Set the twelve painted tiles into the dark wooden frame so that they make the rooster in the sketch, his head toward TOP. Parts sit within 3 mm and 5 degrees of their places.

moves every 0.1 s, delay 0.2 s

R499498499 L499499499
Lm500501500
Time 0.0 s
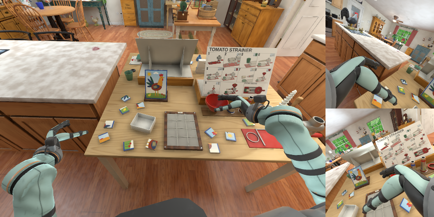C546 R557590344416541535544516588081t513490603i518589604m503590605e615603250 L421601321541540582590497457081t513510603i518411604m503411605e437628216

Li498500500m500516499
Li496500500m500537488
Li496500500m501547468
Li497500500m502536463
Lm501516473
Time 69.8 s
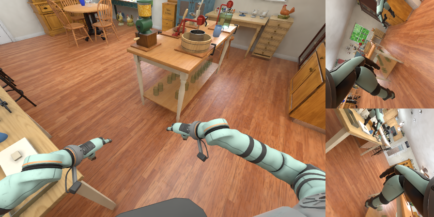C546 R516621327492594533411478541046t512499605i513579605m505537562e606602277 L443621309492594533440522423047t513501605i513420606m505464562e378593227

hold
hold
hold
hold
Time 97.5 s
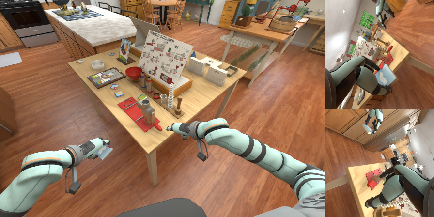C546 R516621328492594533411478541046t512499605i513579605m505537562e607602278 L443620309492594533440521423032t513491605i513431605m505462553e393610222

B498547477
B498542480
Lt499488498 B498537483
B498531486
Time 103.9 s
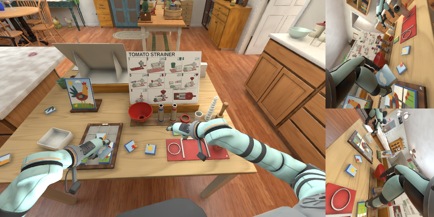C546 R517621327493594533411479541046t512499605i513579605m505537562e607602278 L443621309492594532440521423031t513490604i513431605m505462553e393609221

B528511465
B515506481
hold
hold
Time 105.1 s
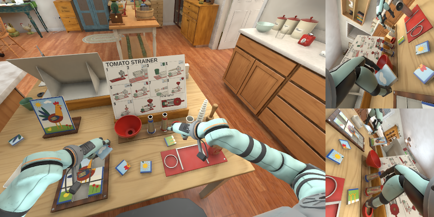C546 R516621327492594533411479541046t512499605i513579605m505537562e607602277 L443621308492594532440521423031t513490604i513431605m505462553e393609221

L495502502499503500500
L489507505496506501500
L480514509493511502500
L471521512491517503500t499488499
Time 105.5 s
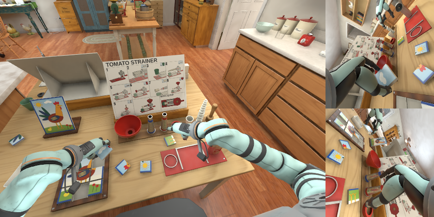C546 R516621327492594533411478541046t512499605i513579605m505537562e606602278 L442621309492594532438521424031t513490604i513431605m505462553e391609222

L463526515489521503500e480474519
L458529518488524502500e489480527
L457530520488524501500e498486534
L460529519489523500500e506492539
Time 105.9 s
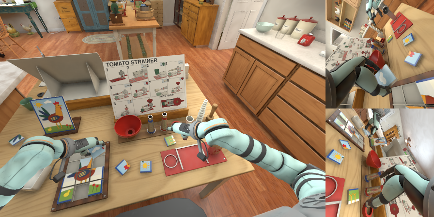C546 R516621327492594533411478541046t512499605i513579605m505537562e606602278 L430631314495598520421509439031t512490604i513431605m505462553e383598227

L468526514491520499500
L477521510493515499500t502488499
L487514505496508500500
L494508501498503501500
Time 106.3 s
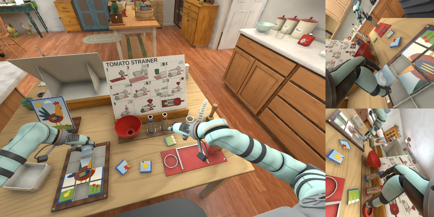C546 R516621327492594533411479541046t512499605i513579605m505537562e607602277 L413644321500600505405502469031t511490604i513431605m505462553e384595242

L498503499
hold
hold
hold
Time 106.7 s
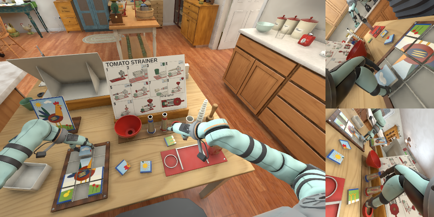C546 R516621327492594533411478541046t512499605i513579605m505537562e607602277 L409649323501600501403501476031t512490604i513431605m505462553e387595248

L500500499
L500502499
L500504499500500499500
L500505499
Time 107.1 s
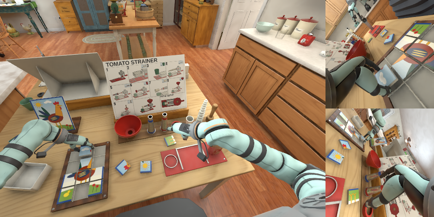C546 R516621327492594533411478541046t512499605i513579605m505537562e607602277 L409650323500600501403501476031t512490604i513431605m505462553e387595248

L500506499
L500507499499499500500
L500505499
L500503499500500500500
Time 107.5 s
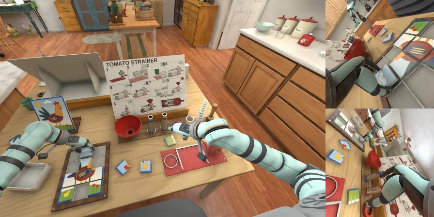C546 R516621327492594533411478541046t512499605i513579605m505537562e607602277 L409653323502600500403502476031t512490604i513431605m505462553e388596249

L500502499
hold
L501499499
hold
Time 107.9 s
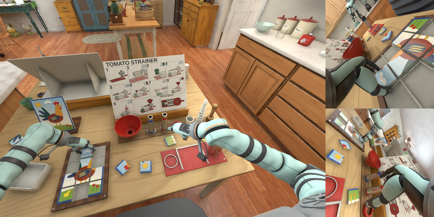C546 R516621327492594533411478541046t512499605i513579605m505537562e606602277 L409655323502600500403502475032t512491604i513431605m505462553e389597249

hold
R500497506 Lt501491499i500509499
R501494515 Lt500497500i500503500
R502490527 Lt500501500i500499500
R502487538 Lt500501500i500498500
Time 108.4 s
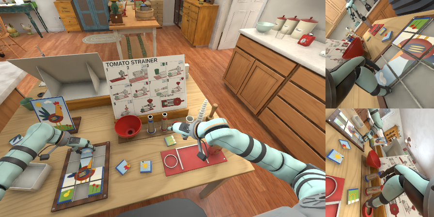C546 R516620328492594533411478541046t512499605i513579605m505537562e606601278 L409655323502600500403502475032t512491604i513431605m505462553e389597249

R502486543 Lt500502500i500498500
R502486541 Lt500502500i500498500
R502489531 L500496499t500506500i500495500m500500502
R502492518 L501491499t500504500i500497500m500501504
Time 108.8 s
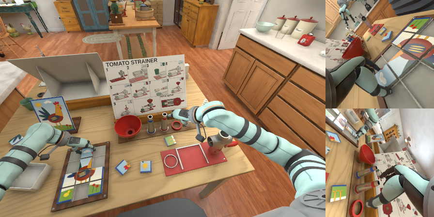C546 R517616344492594533411479541046t512499605i513579605m505537562e604595288 L409655323502600500403501475035t512493604i512429605m505462553e389597249

R501495507 L506483499501500500500t500507500i500493500m500501506
L513476500m500501506
R500498499 L522469502502499501500m500500505
L530463504503499501500
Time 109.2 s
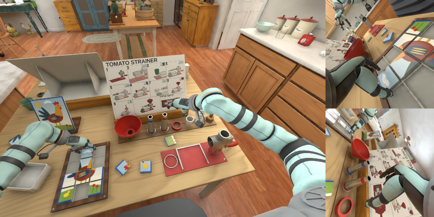C546 R517613353492594533411479541046t512499605i513579605m505537562e603592293 L410651323501600500403501475042t512498604i512424605m505463556e388596248

L537460505504499501500m500500502
L542461506504499501500
L545467506504498501500m500500501
L548473507505498501500
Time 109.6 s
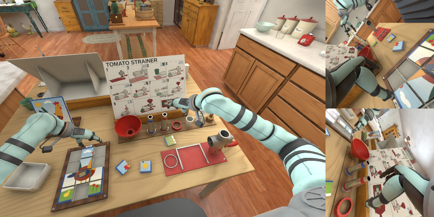C546 R517613354492594533411478541046t512499605i513579605m505537562e603592293 L423636325499600505403500474047t512502604i512420605m505464561e385592249

L552482507505499501500
L555490507505499501500
L557495508506498501500e527512522
L557498508506498502500e532513522
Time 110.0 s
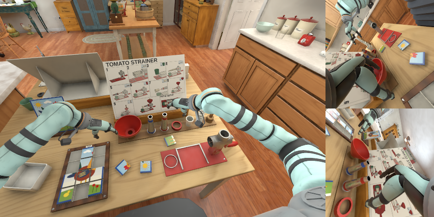C546 R517613353492594533411478541046t512499605i513579605m505537562e603592293 L444625329496599511404499472047t512502604i512420605m505464562e388591256

L558499508507498502500
L557500507507498501500
L555506507506498501500
L552513507506499502500
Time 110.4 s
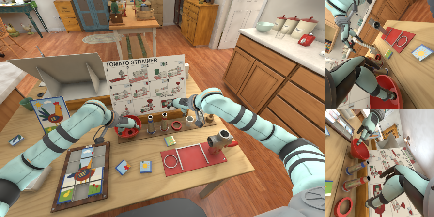C546 R517613353492594533411478541046t512499605i513579605m505537562e602592293 L469625333492598520405499469047t512502604i512420605m505464562e402595266

L548522506506499502500
L545530505505498501500
L542535505505498501500
L538537505505499501500
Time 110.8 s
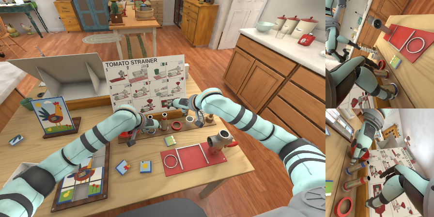C546 R517613353492594533411478541046t512499605i513579605m505537562e602592293 L491631337489596527406499467047t512502604i512420605m505464562e419599273

L531534503504500501500
L522527502504499500500
L512519501
L504511499501500500500
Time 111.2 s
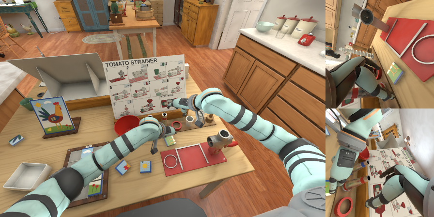C546 R517613353492594533411478541046t512499605i513579605m505537562e602592293 L508646340487594532406499465047t512502604i512420605m505464562e435604273

L500505499
hold
hold
hold
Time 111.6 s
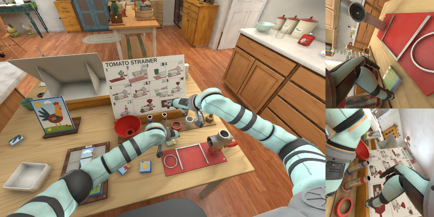C546 R517613353492594533411478541046t512499605i513579605m505537562e602592293 L512652341487593534407500464047t512502604i512420605m505464562e440605272

hold
hold
L498499498
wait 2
L499498499
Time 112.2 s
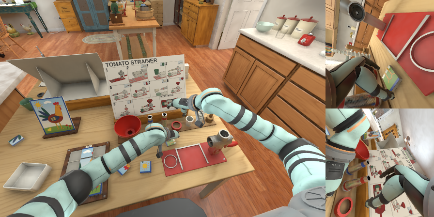C546 R517613353492594533411478541046t512499605i513579605m505537562e602592293 L512652340487593534407500464047t512502604i512420605m505464562e439606272

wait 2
L499500499
L499502499
L500504499
L500506499t500496500i500503500
L499508499t500491500i500508500
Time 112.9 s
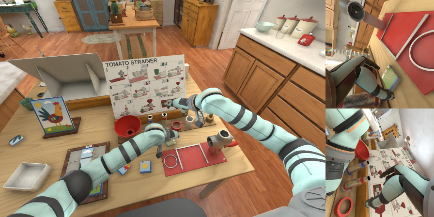C546 R517613353492594533411478541046t512499605i513579605m505537562e602592293 L512653341487593534407500464047t512502604i512420605m505464562e439606272

L499508499t500487500i500512500
L499505499t500492500i500507500
L499502499t501496500i501504500
Lt501493500i501507500m500500498
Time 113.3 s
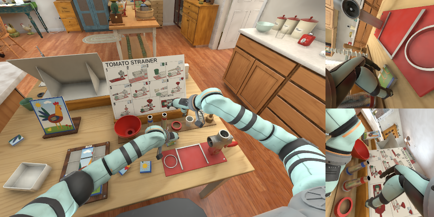C546 R517613353492594533411478541046t512499605i513579605m505537562e602592293 L512657341487593534407500464036t512494604i512428605m505464562e440606271

Lt501490500i501510500m500500497
L500499499
Lt501488499i501511499m500500497
hold
L499496499m500500497
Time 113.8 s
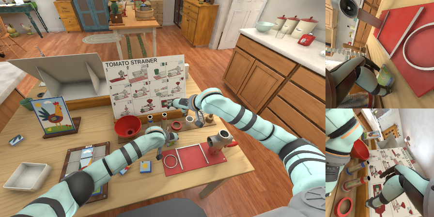C546 R517613353492594533411478541046t512499605i513579605m505537562e602592293 L512658341487593534407500464031t512491605i513431606m505463559e441606271

L498492498
L494485497501499500500
R499499497 L489478494501497499500m500500498
R499500492 L480471490500495498500
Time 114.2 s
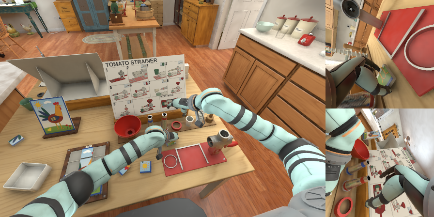C546 R517613353492594533411478541046t512499605i513579605m505537562e602592293 L511656340487593534407500464031t512490605i513431605m505463556e440606271

R498502484 L472467487500494497500
R497507471e504513484 L465464484501493497500t501489499m500499498
R497510460 L461464482501492497500
R497511456 L460464481501491496500e469505481
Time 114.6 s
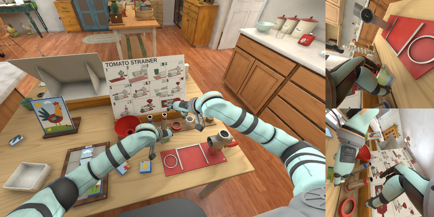C546 R517614349492594533411478541046t512499605i513579605m505537562e603593291 L502643336488593534410504457031t513490605i513431605m505463555e431608268

R497511457500500500500 L459464482500491496500e471503481
R497509467 L458468481500491496500
R498505480 L456474481501491496500
R498502491 L453482480501490496500
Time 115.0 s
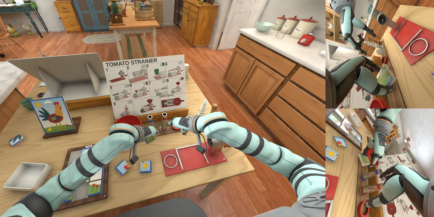C546 R516620331492594534411478541046t512499605i513579605m505537562e605600281 L484628329489593534417510446031t513490605i513431605m505462553e416610260

L451489479500489496500
L450494478500489496500
R500498498 L450497477500489495500
L454499478501490496500e476496455
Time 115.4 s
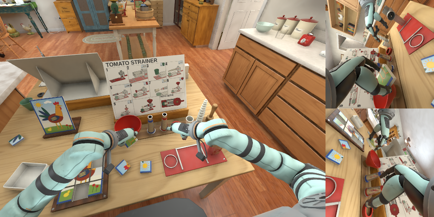C546 R515621328492594533411478541046t512499605i513579605m505537562e606602278 L464621320490594534427516434031t513490605i513431605m505462553e402610247

L461499482501491497500
L472499487500493497500
L483499492500496498500
L492500496
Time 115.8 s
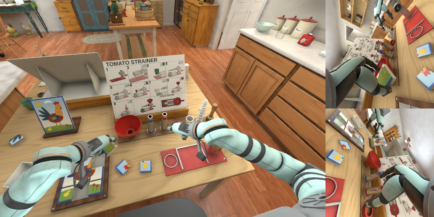C546 R516621327492594533411478541046t512499605i513579605m505537562e606602278 L446620311491594534438521425031t513490605i513431605m505462553e391608228

hold
hold
hold
L500498499
B500501501
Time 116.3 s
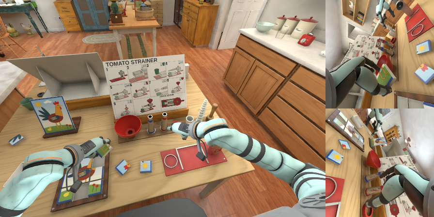C546 R516621327492594533411478541046t512499605i513579605m505537562e606602278 L443621310492594533440522423031t513490605i513431605m505462553e389606223

B500506509
B500516523
B499527539
B498536553
B497542562
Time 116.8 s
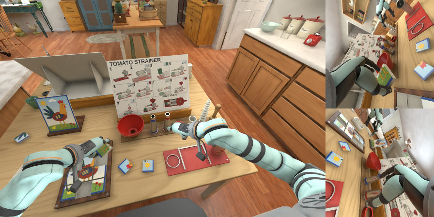C546 R515621327491594533411478541046t512499605i513579605m505537562e603602278 L442620310491594533439521423031t513490605i513431605m505462553e387606223

B497545566
B497544566
B497541561
B497534551
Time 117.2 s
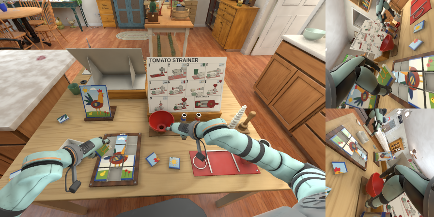C546 R516621327492594533411478541046t512499605i513579605m505537562e606602278 L443621309492594533440522423031t513490605i513431605m505462553e389606222

B498525538
B500515522
hold
hold
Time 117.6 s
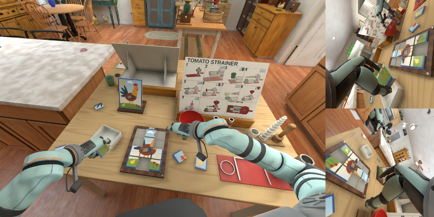C546 R516620327493594533411479541046t512499605i513579605m505537562e608602278 L444621310492594534440522423031t513490605i513431605m505462553e391606224

hold
hold
hold
hold
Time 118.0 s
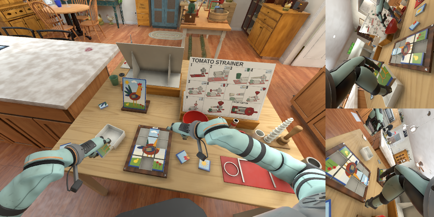C546 R516621327492594533411478541046t512499605i513579605m505537562e606602278 L443621310491594533440522423031t513490605i513431605m505462553e389606223

hold
R501499500
hold
hold
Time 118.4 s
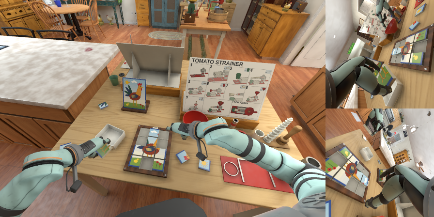C546 R516621328492594533411478541046t512499605i513579605m505537562e606602278 L443621310492594533440522423031t513490605i513431605m505462553e389606223

R502502498500496499500 L506502499499498501500
R504508496500491498500 L513507499498495501500
R507516493500484496500 L525513499497491502500
R511523491500477494500 L537519499495487504500
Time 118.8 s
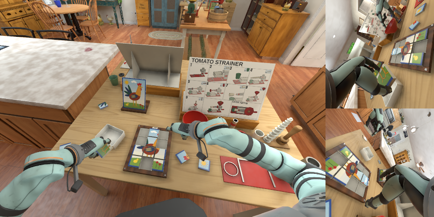C546 R516621327492594533410479538046t512499605i513579605m505537562e607601278 L444621310491594533440521423031t513490605i513431605m505462553e390607224

R514529490501470493500 L547525500494484505500
R516533490501467492500e511473513 L552528500494482506500
R516533490501467492500e504482512 L553529499494481507500e572522513
R514532490502467493500 L551529498495482507500e561511515
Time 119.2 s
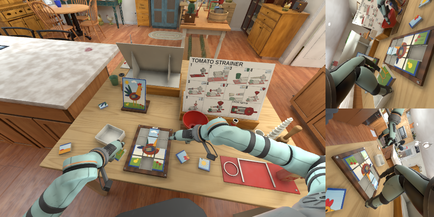C546 R520631324489595531401487506046t512499605i513579605m505537562e614591281 L458631310481595523455513412031t513490605i513431605m505462553e409620230

R511529491501473495500 L542526498497485507500e547504512
R508524493501480496500 L531522498499489505500
R503516495501488497500 L518515498500494503500
R501509497500494498500 L508508498500497501500
